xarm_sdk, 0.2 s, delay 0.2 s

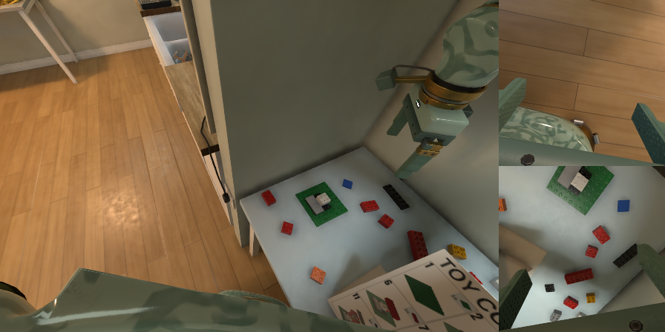R 450 -248 1058, -1 -5 -100, 99 -12 0, 110. L -59 315 513, -20 30 -93, 84 55 0, 110. Base. Camera 139 12 1362, 58 10 -81, 16 -99 0
right.set_servo_cartesian([450.0, -248.4, 1058.1, -179.8, 3.0, 83.0])
right.set_gripper_position(848)
left.set_servo_cartesian([-58.8, 314.5, 512.7, -180.0, -21.3, 123.2])
left.set_gripper_position(850)
base.move(0.0, 0.0, 0.0)

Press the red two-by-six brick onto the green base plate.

right.set_servo_cartesian([442.0, -270.0, 1055.6, -179.6, 2.6, 83.5])
left.set_servo_cartesian([-58.7, 314.7, 512.6, -180.0, -21.3, 123.2])
base.move(0.0, -0.2, 0.0)
